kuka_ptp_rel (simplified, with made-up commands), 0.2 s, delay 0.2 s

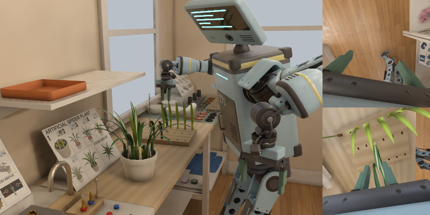R joints 114 101 -99 107 -89 93 125, 298 -569 250, 2 4 -100, -88 47 0, 31. L joints 56 133 -73 136 97 -57 45, 137 524 227, -1 2 -100, 63 -78 -2, 110. Torso joints 504. Base. Camera 517 1375 686, -9 -97 -24, -99 10 -2

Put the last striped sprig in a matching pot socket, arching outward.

R: PTP_REL {A1 -1.52, A2 0.21, A3 -1.31, A4 0.57, A5 -1.05, A6 -2.80, A7 0.34}
